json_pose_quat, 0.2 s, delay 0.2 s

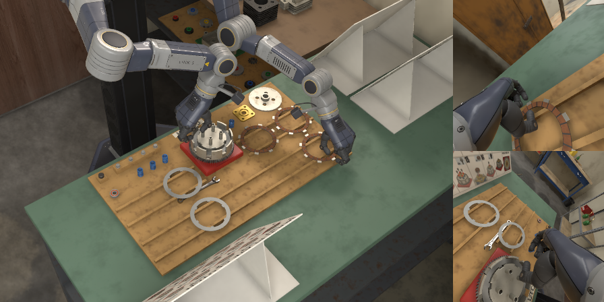R 448 -88 124, -2 12 -99, 2 -99 -12, 13, tips 17 27 107, 18 66 107, 6 44 74, -10 40 66, -21 39 59. L 679 239 16, 7 0 -100, -100 0 -7, 14, tips 17 -27 106, 17 -67 108, 6 -43 74, -10 -40 66, -21 -39 60. Base. Camera 1306 -699 1303, -49 42 -76, 61 79 3
{"right": {"position": [0.448, -0.088, 0.124], "rotation": [0.061, -0.998, -0.009, 0.009], "gripper": 0.013, "thumb": [0.017, 0.027, 0.107], "index": [0.018, 0.066, 0.107], "middle": [0.006, 0.044, 0.074], "ring": [-0.010, 0.040, 0.066], "little": [-0.021, 0.039, 0.059]}, "left": {"position": [0.679, 0.239, 0.016], "rotation": [0.024, -0.706, 0.707, -0.025], "gripper": 0.014, "thumb": [0.017, -0.027, 0.106], "index": [0.017, -0.067, 0.108], "middle": [0.006, -0.043, 0.074], "ring": [-0.010, -0.040, 0.066], "little": [-0.021, -0.039, 0.060]}, "base": [0.000, 0.000, 0.000]}

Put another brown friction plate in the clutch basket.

{"right": {"position": [0.453, -0.096, 0.142], "rotation": [0.059, -0.998, -0.024, 0.013], "gripper": 0.014, "thumb": [0.017, 0.027, 0.106], "middle": [0.007, 0.044, 0.073], "little": [-0.021, 0.040, 0.059]}, "left": {"position": [0.679, 0.237, 0.012], "rotation": [0.025, -0.706, 0.707, -0.025]}}
